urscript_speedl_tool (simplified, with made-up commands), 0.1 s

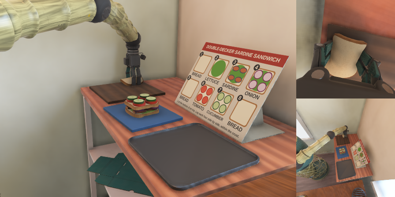R -82 368 1419, 0 100 0, 41 0 -91, 76. Base. Camera 394, 0 32 95, 100 0 0

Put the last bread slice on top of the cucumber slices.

speedl(in_tool([-0.003, 0.009, -0.079, 0.01, 0.01, -0.04]), a=5)
rq_move(82)
set_base([0.000, 0.000, 0.00])
